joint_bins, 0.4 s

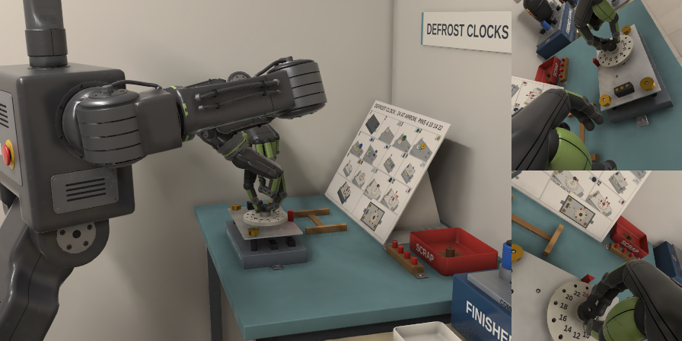R joints 96 7 -107 103 -117 97 -50, 453 -3 105, 1 -1 -100, 85 -53 1, 11, tips 13 32 124, 22 63 126, 6 54 122, -10 43 56, -22 41 51. L joints 71 31 -53 58 97 -91 -73, 567 191 131, 1 0 -100, 9 100 0, 47, tips 15 -16 124, 23 -78 126, 6 -78 125, -10 -41 66, -22 -39 60. Torso joints 439. Base. Camera -304 -1091 514, 54 80 -24, 82 -57 -3

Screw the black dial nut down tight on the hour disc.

128 130 127 130 128 128 128 0 128 128 128 128 127 128 128 131 131 128 128 128 128 128 128 128 128 128 128 128 128 128 126 128 128 128 128 128 128 128 128 128 128 128 128 128 128 128 128 128 128 128
